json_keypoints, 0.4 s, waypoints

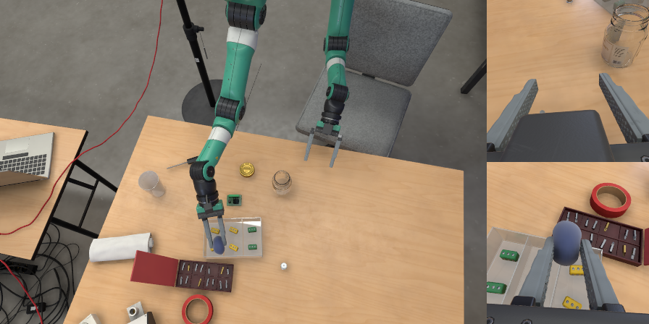R 445 -645 105, 72 -33 -61, -42 -91 0, 32. L 399 -191 71, 53 -69 -50, -79 -61 0, 80. Base. Camera 702 -597 1182, -38 15 -91, 55 83 -9
{"right": {"points": [359.3, -605.2, 179.1, 456.2, -621.5, 105.4, 434.3, -668.6, 105.3]}, "left": {"points": [335.5, -108.7, 131.6, 359.0, -221.5, 71.3, 438.4, -160.7, 71.5]}, "base": [0.0, 0.0, 0.000]}

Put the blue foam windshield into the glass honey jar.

{"right": {"points": [360.7, -604.7, 179.4, 457.3, -621.5, 105.6, 435.6, -667.8, 105.5]}, "left": {"points": [336.9, -108.2, 132.0, 360.2, -221.0, 71.8, 439.6, -160.2, 71.7]}, "base": [71.9, 72.4, 0.000]}
